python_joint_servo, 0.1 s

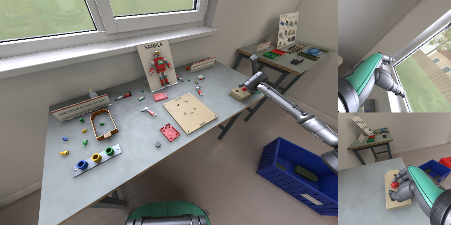R joints 60 50 -46 77 13 -68 128, 709 -462 70, 69 4 -72, 5 -100 0, 15, tips 15 25 124, 15 69 126, 7 42 72, -10 40 64, -22 39 58. L joints 34 145 15 137 -113 104 11, 396 397 528, 85 53 -2, 53 -85 -4, 96, tips 15 12 123, 21 -106 124, 4 -106 125, -13 -107 122, -28 -104 102. Torso joints 168. Base. Head -2 36. Camera 183 -3 457, 66 -3 -75, -4 -100 1
right.servo_j([1.042, 0.876, -0.799, 1.349, 0.219, -1.180, 2.241])
right.gripper.move(0.015)
right.move_thumb(0.015, 0.025, 0.124)
right.move_index(0.015, 0.069, 0.126)
right.move_middle(0.007, 0.042, 0.072)
right.move_ring(-0.010, 0.040, 0.064)
right.move_little(-0.022, 0.039, 0.058)
left.servo_j([0.590, 2.535, 0.256, 2.396, -1.968, 1.817, 0.200])
left.gripper.move(0.096)
left.move_thumb(0.015, 0.012, 0.123)
left.move_index(0.021, -0.106, 0.124)
left.move_middle(0.004, -0.106, 0.125)
left.move_ring(-0.013, -0.107, 0.122)
left.move_little(-0.028, -0.104, 0.102)
torso.move(0.168)
base.move(0.000, 0.000, 0.000)
head.move(-0.040, 0.628)

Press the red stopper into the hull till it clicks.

right.servo_j([1.035, 0.867, -0.802, 1.336, 0.211, -1.169, 2.247])
right.move_middle(0.007, 0.043, 0.074)
right.move_ring(-0.010, 0.040, 0.066)
right.move_little(-0.022, 0.039, 0.059)
left.servo_j([0.587, 2.536, 0.257, 2.395, -1.968, 1.817, 0.200])
